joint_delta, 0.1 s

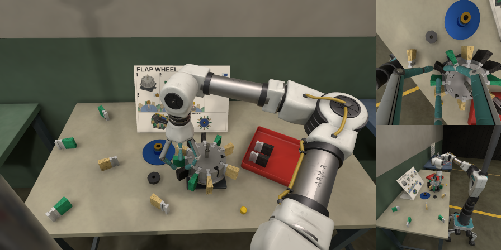R joints 112 41 -96 109 -77 90 -51, 449 -90 137, 0 0 -100, 48 -88 0, 32, tips 0 -22 199, 19 11 199, -20 11 199. Torso joints 296. Base. Camera -1 -86 752, 72 -4 -69, -5 -100 1

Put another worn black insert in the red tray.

R476499490510474479509499t500500499i500500500m500500500 B500500500
